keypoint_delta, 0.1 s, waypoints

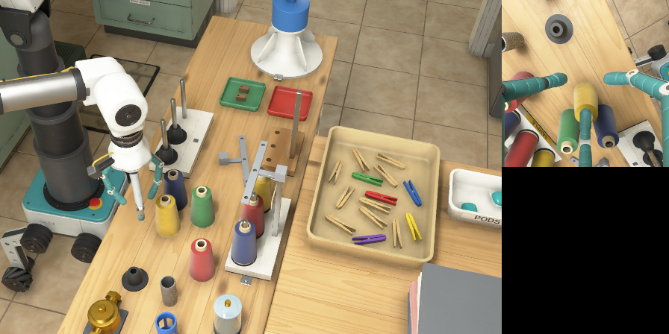R -203 1056 826, 0 100 2, -28 -2 96, 52, tips 0 -32 200, 28 16 200, -28 16 200. Base. Camera 1214, 2 75 66, 100 -3 0

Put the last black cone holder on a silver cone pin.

R493531434497500506498499497t500501500i500500500m500500500 B500500500
